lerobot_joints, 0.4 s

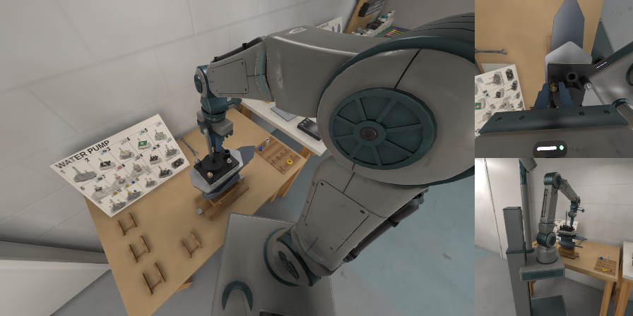R joints -41 6 3 112 7 64 73, 332 289 312, -9 6 -99, -54 -84 0, 19. Torso joints 463. Base. Head 9 55. Camera -5 161 739, 57 9 -82, 15 -99 0
{"j1.pos": -40.9, "j2.pos": 5.5, "j3.pos": 2.6, "j4.pos": 112.1, "j5.pos": 6.6, "j6.pos": 63.9, "j7.pos": 73.1, "grip.pos": 18, "t1.pos": 463.4, "forward.pos": 0.0, "left.pos": 0.0, "turn_left.pos": 0.0, "pan.pos": 8.7, "tilt.pos": 54.9}

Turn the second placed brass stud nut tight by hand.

{"j1.pos": -38.8, "j2.pos": 8.1, "j3.pos": 7.4, "j4.pos": 108.9, "j5.pos": 1.7, "j6.pos": 68.6, "j7.pos": 25.6, "grip.pos": 18, "t1.pos": 463.4, "forward.pos": -0.1, "left.pos": 0.0, "turn_left.pos": 0.0, "pan.pos": 8.8, "tilt.pos": 54.9}
